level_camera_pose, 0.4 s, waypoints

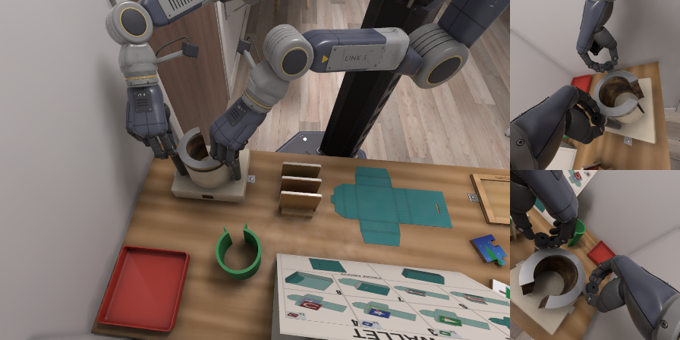R -203 468 341, 0 100 0, 10 0 -99, 22, tips 15 29 124, 24 66 126, 7 66 125, -10 43 57, -22 41 52. L -59 469 325, 0 100 0, 86 0 50, 23, tips 15 -27 124, 21 -65 125, 4 -65 125, -13 -60 121, -28 -62 109. Base. Camera 640, -2 86 50, 100 2 0
R449617335500600500510500401022t500500500i500500500m500500500r500500500l500500500 L485617331500600500586500550023t500500500i500500500m500500500r500500500l500500500 B500500500

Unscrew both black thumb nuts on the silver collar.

R449617335500600500494500400022i500501500r500500501 L485617331500600500594500535021l500499500
